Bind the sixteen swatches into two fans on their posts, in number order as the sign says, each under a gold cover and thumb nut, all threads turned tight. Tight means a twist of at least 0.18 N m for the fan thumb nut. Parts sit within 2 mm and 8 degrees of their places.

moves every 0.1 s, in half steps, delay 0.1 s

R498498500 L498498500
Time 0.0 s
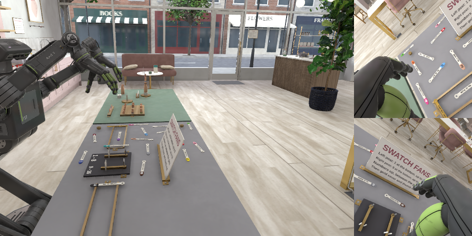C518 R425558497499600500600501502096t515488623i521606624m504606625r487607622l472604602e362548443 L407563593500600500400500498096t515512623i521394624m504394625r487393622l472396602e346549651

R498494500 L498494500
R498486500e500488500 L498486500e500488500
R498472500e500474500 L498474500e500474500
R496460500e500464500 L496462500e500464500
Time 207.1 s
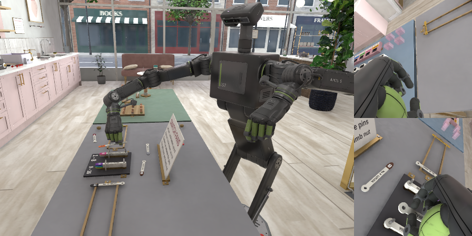C518 R441622503512599502518500402001t517534606i519557608m506543567r490541560l479540554e470558585 L567576412500600499588501548008t517470607i518436608m507457574r490460566l478461560e663537439

hold
R499496516500504500500
R499496528500506500500
R499498524
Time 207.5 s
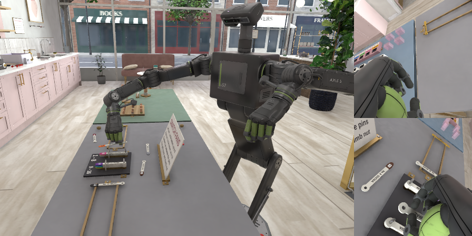C518 R441622505512599502516500401001t517534606i519557608m506543567r490541559l479540554e470557588 L567576412500600500588500548008t517470607i518436608m507457574r490460566l478461560e663537439

hold
hold
hold
hold
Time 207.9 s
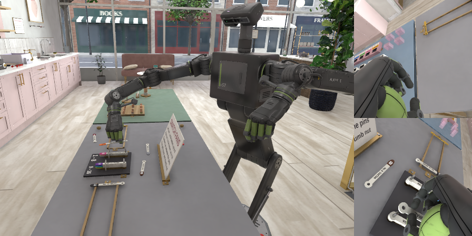C518 R441622507512599502515500401001t517534606i519557608m506543567r490541560l479540554e470557589 L567576412500600499588500548008t517470607i518436608m507457574r490460566l478461560e663537439

R500502502500502500500
R500508502500504500500
R498516502500506500500
R498522502500506500500
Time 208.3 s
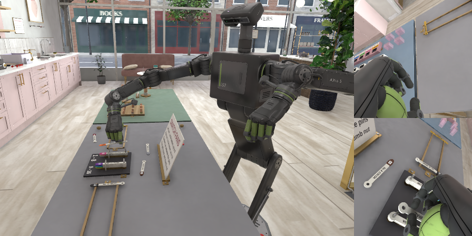C518 R440623506512599501513500401001t517534606i519557608m506543567r490541560l479540554e470558589 L567576412500600499588500548008t517470607i518436608m507457574r490460566l478461560e663537439

R498522502
R500520502
R500518500498502502500
R502516502498502506500
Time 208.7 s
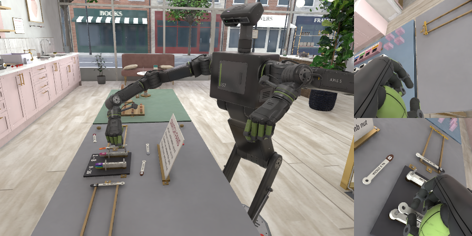C518 R440628506512599501511500401001t517534606i519557608m506543567r490541560l479540554e471561588 L567576412500600499588500548008t517470607i518436608m507457574r490460566l478461560e663537439

R502516502500500510500
R502518502499500514500t502502499i500498499
R502518502497500514500
R502516502498500512500
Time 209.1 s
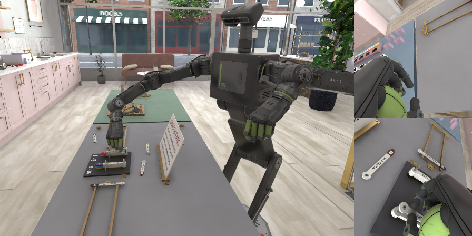C518 R440633506504600500511500401001t518534606i519557607m506543567r490541560l479540554e471562590 L567576412500600499588501548008t517470607i518436608m507457574r490460566l478461560e663537439

R502512502
R504514502t500502500
Rt500500501i500499500
Rt500498501i500501500
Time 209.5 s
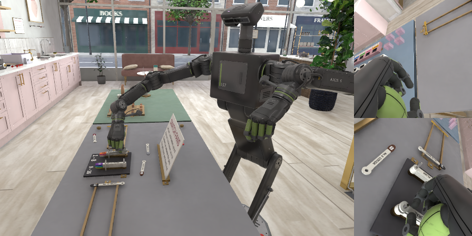C518 R440634506500600499510499401001t519534605i519557607m506543566r490541559l479540554e471563591 L567576413500600499588501548008t517470607i518436608m507457574r490460566l478461560e663537439

Rt500496500i500503500
Rt500496501i499504500
R502496502t500497500
Rt499500500i500503500m500500502r500500502l500500502
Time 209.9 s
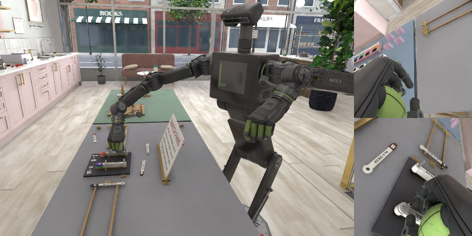C518 R440636506501600500511500401007t519530607i518561608m506543566r490541559l479540554e471563590 L566576412500600500588500548008t517470607i518436608m507457574r490460566l478461560e663537439

Ri500502500m500500505r500499504
Rm500500506r500499505
Rr500499503l500500502
Rm500500502r500500502
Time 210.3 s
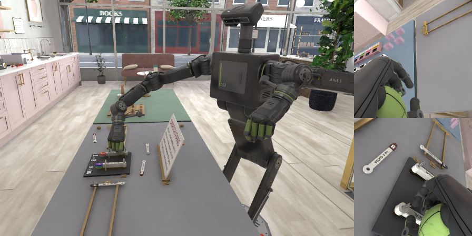C518 R440635506501600500511500401008t518530606i518563608m506543572r490540564l478540556e471563590 L567576412500600499588501548008t517470607i518436608m507457574r490460566l478461560e663537439

R502496502m500500502l500500502
R502490502r500500501
R500480502
R500466504l501499501e494478508
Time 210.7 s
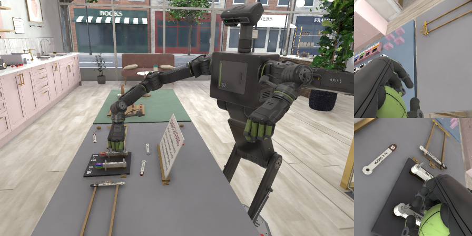C518 R440634506500600500511500401008t518530606i518563608m506543574r490540566l478540559e471562591 L567576412500600499588500548008t517470607i518436608m507457574r490460566l478461560e663537439

R502454506500498502500
R507448518500492502500
R515454535500484500500
R520472559500472500500
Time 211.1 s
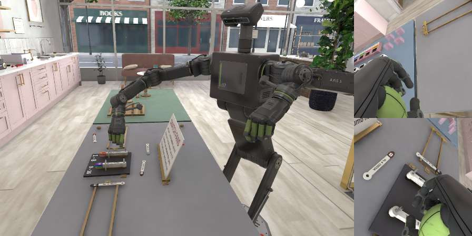C518 R441624510499600500517500401008t518530606i518563608m506543574r490540566l479539559e470557596 L567576412500600500588500548008t517470607i518436608m507457574r490460566l478461560e663537439

R527488577500462500500
R537500591500454498500
R544506598500450498500e512492556
R552508596502448500500
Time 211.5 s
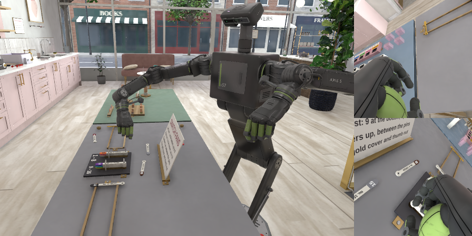C518 R449623528500600499547500412008t518530606i518563608m506543574r490540566l479539559e472556609 L567576412500600499588501548008t517470607i518436608m507457574r490460566l478461560e663537439

R563504592502448500500
R571502583500448498500
R577502581500448498500
R579500579502448500500
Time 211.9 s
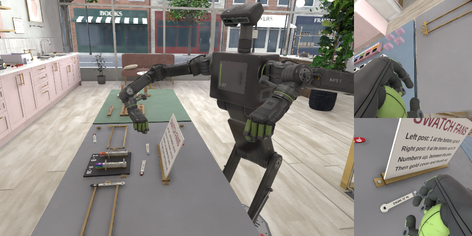C518 R463624546500600499577500436008t518530606i518563608m506543574r490540566l479539559e476553621 L567576412500600499588500548008t517470607i518436608m507457574r490460566l478461560e663537439

R581500579502446500500
R581500579502446500500
R579500579502448500500e521476541
R581502577502448498500
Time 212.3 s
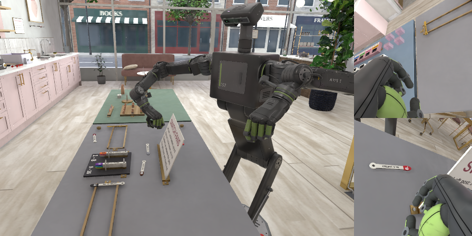C518 R480624563499600500595501470008t518530606i518563608m506543574r490540566l479539559e481549631 L566576413500600499588500548008t517470607i518436608m507457574r490460566l478461560e663537439

R581502573502448498500
R580510557500448500500
R577518535500450500500
R570526509502454500500
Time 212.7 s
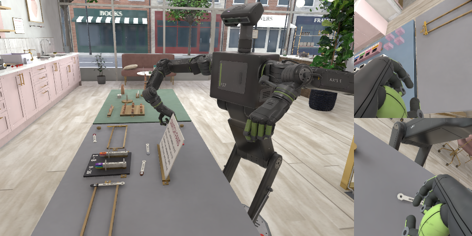C518 R497627575499600499600501508008t518530606i518563608m506543574r490540566l479539559e484548635 L567576413500600499588501548008t517470607i518436608m507457574r490460566l478461560e663537439

R558530488502460500500
R541526481500472500500
R527518485500484498500
R514508493500492498500
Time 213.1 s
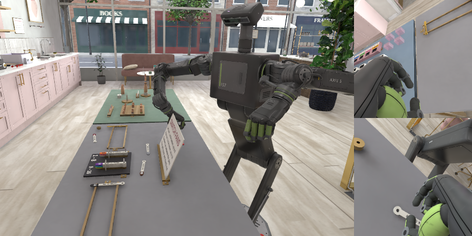C518 R506632572499600500595501530008t518530606i518563608m506543574r490540566l479539559e480554628 L566576412500600499588500548008t517470607i518436608m507457574r490460566l478461560e663537439

hold
hold
hold
R500508502
R502518500
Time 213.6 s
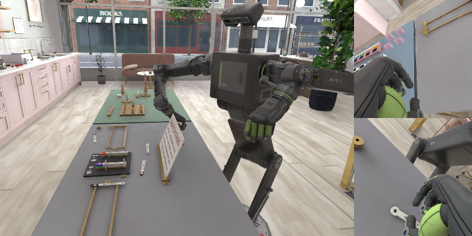C518 R507633572500600500595500531008t518530606i518563608m506543574r490540566l479539559e480555627 L567576412500600499588501548008t517470607i518436608m507457574r490460566l478461560e663537439

R504530500500502500500
R504538500
R504536500
R504528500
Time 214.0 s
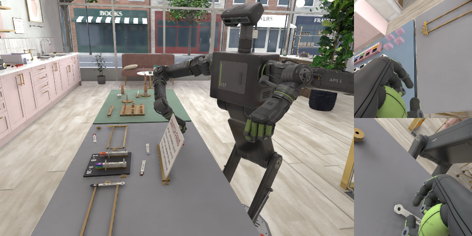C518 R507640572500600500595500530008t518530606i518563608m506543574r490540566l479539559e480559625 L567576412500600499588500548008t517470607i518436608m507457574r490460566l478461560e663537439

R502518502
R500510502
hold
hold
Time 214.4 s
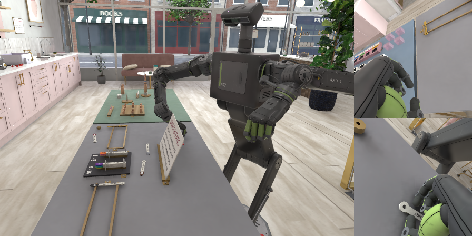C518 R508643572500600500595500531008t518530606i518563607m506543574r490540566l479539559e480560625 L567576412500600499588501548008t517470607i518436608m507457574r490460566l478461560e663537439

Rt499505500i500496501
hold
Rt500504500i500496501
Rt500502500i500496501
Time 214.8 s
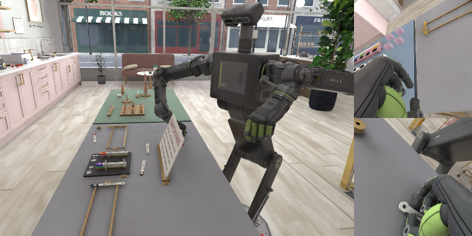C518 R508643572500600500595500531001t517535606i518560607m506543574r490540566l479539559e480560625 L567576412500600499588501548008t517470607i518436608m507457574r490460566l478461560e663537439

Ri500496500
Rt500499500i500500501
Rt500500499i500498499m500500499r500500499
Rm500500497r500500497l500500497
Rt501502499i501496499
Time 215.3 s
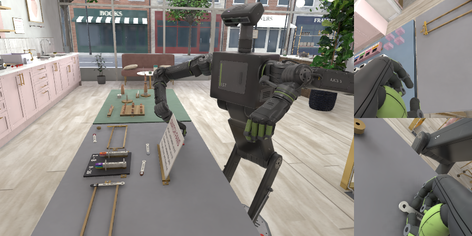C518 R508643572500600500595500531001t517535606i518558607m506543573r490540565l479539559e480560625 L567576412500600499588501548008t517470607i518436608m507457574r490460566l478461560e663537439

Rm500500497r500500497
Ri500497499m500500497r500500497l501501498
Rt500503499m500500497l501501498
Rm500500497r500501498l500501498
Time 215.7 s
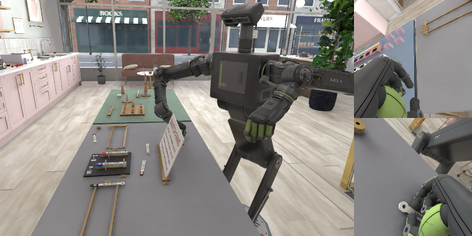C518 R508643572500600500595500531001t518534606i519557607m506543569r490540561l479540555e480560625 L567576412500600499588501548008t517470607i518436608m507457574r490460566l478461560e663537439

Rm500501498
R498498502
R498494502
R500486500e496488502
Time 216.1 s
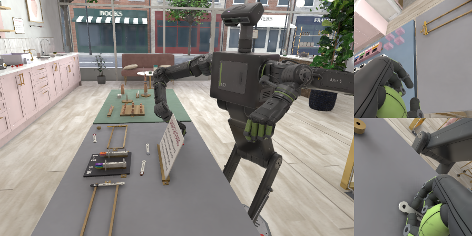C518 R508643572500600500595500531001t518534606i518557607m506544567r490541560l478541554e480560625 L567576412500600499588500548008t517470607i518436608m507457574r490460566l478461560e663537439

R500474502500502500500
R498460504500506500500r500501499
R496450506500512500500
R490440512500524500500r500501500
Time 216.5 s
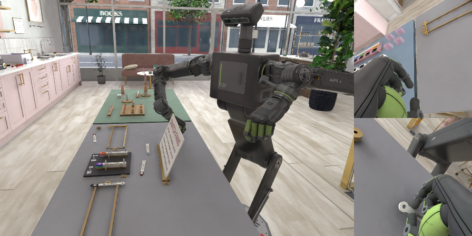C518 R507635572500600500597500526001t518534606i518557607m506544567r490541559l478541554e480555628 L567576412500600499588500548008t517470607i518436608m507457574r490460566l478461560e663537439

R483434515500536500500
R477432519500548500500
R473432521500556500500
R469436519498558500500
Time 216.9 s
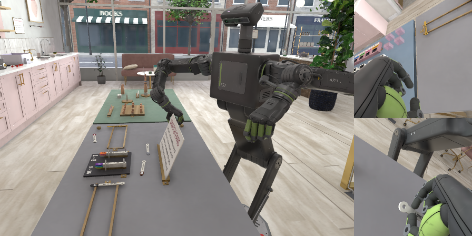C518 R502621575500600500600500493001t518534606i518557607m506544567r490542560l478541554e487544640 L566576412500600499588500548008t517470607i518436608m507457574r490460566l478461560e663537439

R464444509498556500500
R454456490500550500500
R445468472500546500500
R434482450500540500500
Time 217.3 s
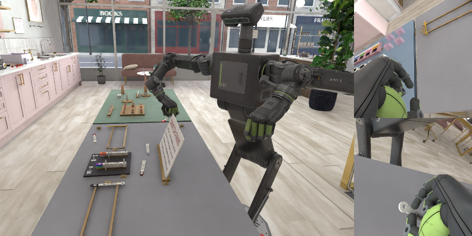C518 R493611574499600500590501456001t518534606i518557607m506544567r490542560l478541554e493538646 L567576413500600499588501548008t517470607i518436608m507457574r490460566l478461560e663537439

R426492435500536500500
R425498429500532500500
R425498427498532500500
R425498427498534500500e462520451
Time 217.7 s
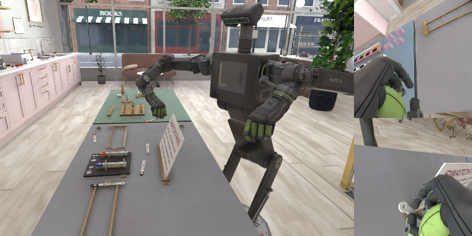C518 R476610559500600500575500434001t518534606i518557607m506544567r490542560l478541554e485544637 L566576412500600499588500548008t517470607i518436608m507457574r490460566l478461560e663537439

R425498429500534502500
R423496427500532502500
R425498427500532502500
R425498427498534502500
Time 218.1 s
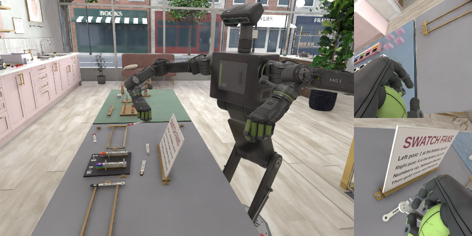C518 R460610543500600500557500418001t518534606i518557607m506544567r490542560l478541554e477548625 L566576412500600499588500548008t517470607i518436608m507457574r490460566l478461560e663537439

R425498429498534502500
R423498429500532502500e474508433
R425498427500532502500e473504423
R429500429500532498500
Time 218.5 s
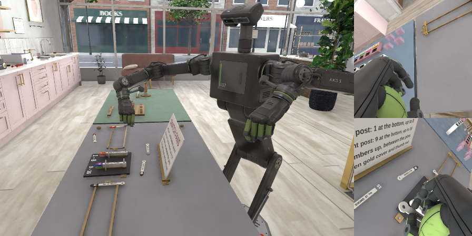C518 R443610527500600500535500406001t518534606i518557607m506544567r490542560l478541554e471551610 L566576413500600499588500548008t517470607i518436608m507457574r490460566l478461560e663537439

R438506432500530496500
R462520439502524494500
R486534443502518494500
R512544456502510494500
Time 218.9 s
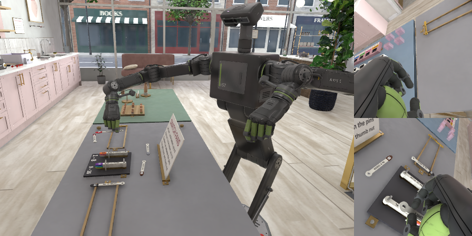C518 R434614513506600501517500402001t518534606i518557607m506544567r490542560l478541554e469554594 L566576412500600499588500548008t517470607i518436608m507457574r490460566l478461560e663537439

R527548465500504494500
R527538477500500494500
R518524489500500494500
R510510496
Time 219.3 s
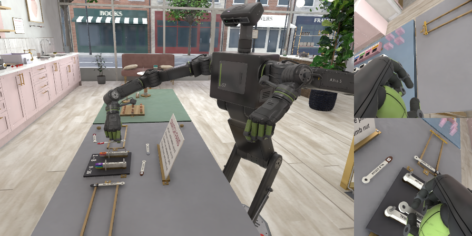C518 R439623507511599502516500401001t518534606i518557607m506544567r490542560l478541554e470559588 L567576412500600499588501548008t517470607i518436608m507457574r490460566l478461560e663537439

hold
R502498502
hold
hold
R500502502
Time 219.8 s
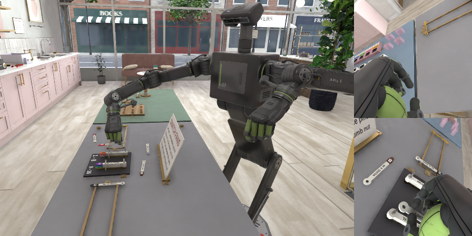C518 R439623507511599502516500401001t518534606i518557607m506544567r490542560l478541554e470559588 L567576412500600499588500548008t517470607i518436608m507457574r490460566l478461560e663537439

R502508502500498500500
R504516500
R504520500
R502522500
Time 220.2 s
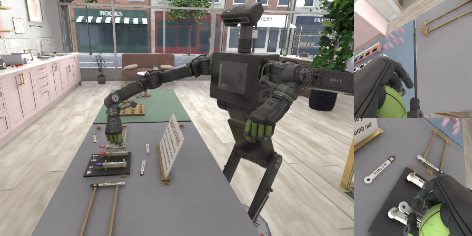C518 R440627507511599502516500401001t518534606i518557607m506544567r490542560l478541554e471561587 L567576412500600499588500548008t517470607i518436608m507457574r490460566l478461560e663537439

R502520502e502504492
R502518502498500506500
R502516502498500512500
R502520504497500514500
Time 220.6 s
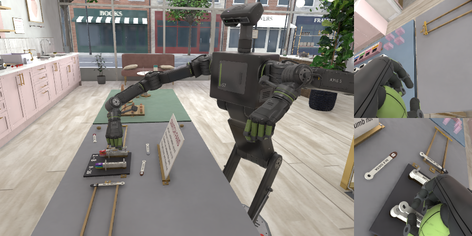C518 R440631506507600501516500401001t518534606i518557607m506544567r490542560l478541554e471562588 L567576412500600499588500548008t517470607i518436608m507457574r490460566l478461560e663537439

R502518502497500514500
R502512502498500510500
R502508502t500502499i500498500
R502502502500500502500t500501500i500499500
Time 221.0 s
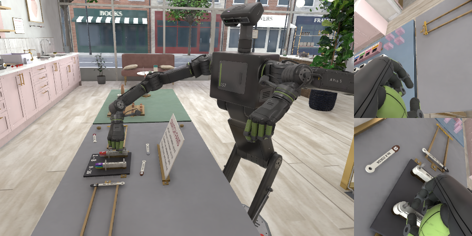C518 R440635507500600500516500401001t518534606i518557608m506544567r490542560l478541554e471563590 L567576412500600499588500548008t517470607i518436608m507457574r490460566l478461560e663537439

Rt500499500i500501500
Rt500496501i500504499
Rt500495500i499505499
R500498502t500497500i499504500m500499503r500500502l500500502
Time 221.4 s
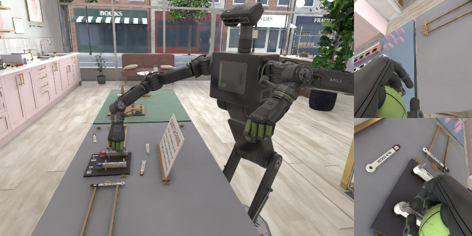C518 R440635506500600500517500401006t517531607i518561607m506544567r490542560l478541554e471563590 L567576412500600499588500548008t517470607i518436608m507457574r490460566l478461560e663537439

Rm500499505r500498503
Ri500501501m500500505r500498504
Rm500500502l500500502
Rm500500502r500500502
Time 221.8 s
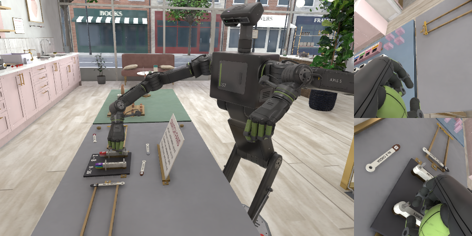C518 R439635506500600500516500401008t517530607i518563608m506543572r490540564l478540557e471563590 L567576412500600499588500548008t517470607i518436608m507457574r490460566l478461560e663537439

Rm500500502r500500502l500500502
hold
Rl501499502
R500496502
R500490502
R502480502
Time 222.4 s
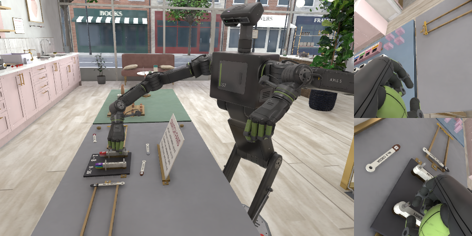C518 R439634506500600500516500401008t517530607i518563608m506543574r490540566l479539559e471563590 L567576412500600499588500548008t517470607i518436608m507457574r490460566l478461560e663537439

R502468504
R502456504500498500500
R506452508500490500500
R511458516500482500500
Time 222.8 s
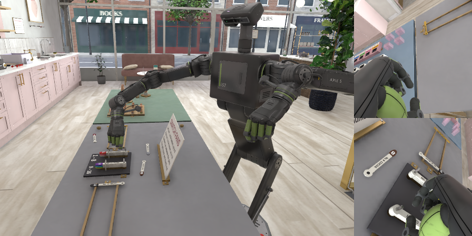C518 R440626507499600500519500402008t517530607i518563608m506543574r490540566l479539559e470559592 L567576412500600499588500548008t517470607i518436608m507457574r490460566l478461560e663537439

R519474527500470500500
R527488533500458500500
R532504541500448500500e500500502
R534512545500442500500
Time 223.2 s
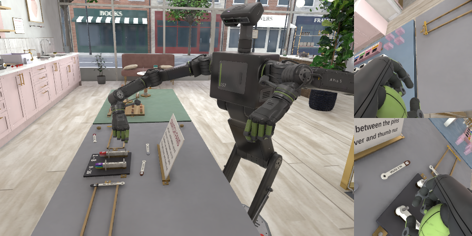C518 R445623514499600500547500412008t517530607i518563608m506543574r490540566l479539559e470558595 L567576412500600499588501548008t517470607i518436608m507457574r490460566l478461560e663537439

R534514545502442500500
R536514545502442498500
R536512545500442498500
R536512545500442500500
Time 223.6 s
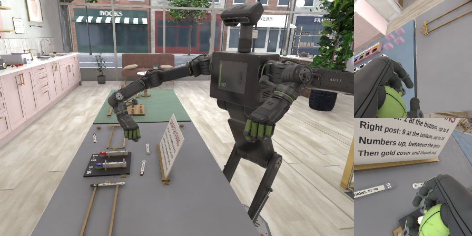C518 R453627523500600499580500440008t517530607i518563608m506543574r490540566l479539559e471560595 L567576412500600499588500548008t517470607i518436608m507457574r490460566l478461560e663537439

R536514547502442500500
R534514547502442500500e498498496
R534514547502440500500e498496498
R534512545500442500500e498496500
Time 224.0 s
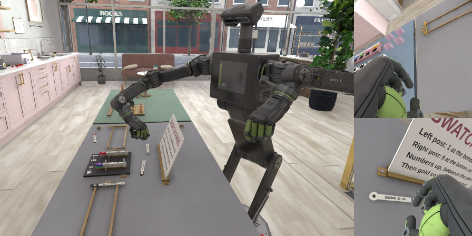C518 R460630533499600500598501480008t517530607i518563608m506543574r490540566l479539559e471560595 L567576412500600499588500548008t517470607i518436608m507457574r490460566l478461560e663537439

R532510541500448500500e500500502
R527508535502456500500
R521508527502468500500
R513504517500480500500
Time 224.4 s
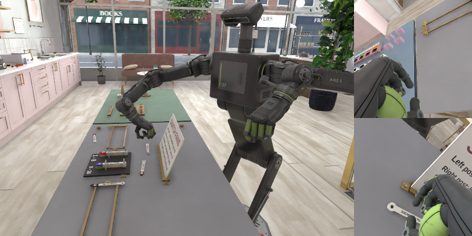C518 R466632540499600500599501513008t517530607i518563608m506543574r490540566l479539559e471560596 L567576412500600499588501548008t517470607i518436608m507457574r490460566l478461560e663537439

R506500510500490500500
hold
hold
hold
R502508500
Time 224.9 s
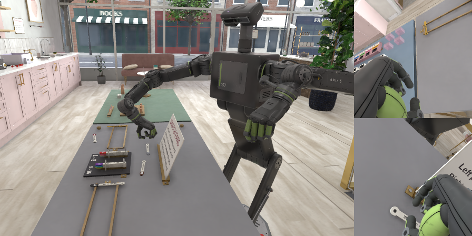C518 R467632541499600500599501517008t517530607i518563608m506543574r490540566l479539559e471560597 L567576412500600499588500548008t517470607i518436608m507457574r490460566l478461560e663537439

R502518498500502500500
R504532498
R504540500500502498500
R504538500500502498500
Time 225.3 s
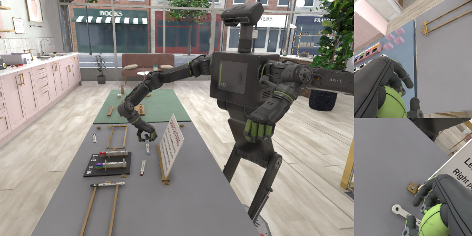C518 R467639541500600500599500516008t517530607i518563608m506543574r490540566l479539559e472563595 L567576412500600499588500548008t517470607i518436608m507457574r490460566l478461560e663537439

R502528502
R500518502
R500508502
R502502502
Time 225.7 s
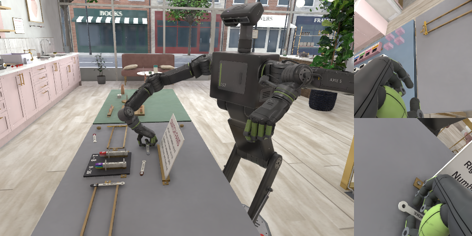C518 R467643541500600500599500515008t517530607i518563608m506543574r490540566l479539559e472566593 L567576412500600499588501548008t517470607i518436608m507457574r490460566l478461560e663537439

Rt500505500i500495500
hold
R500502502
Rt500502500i500496501
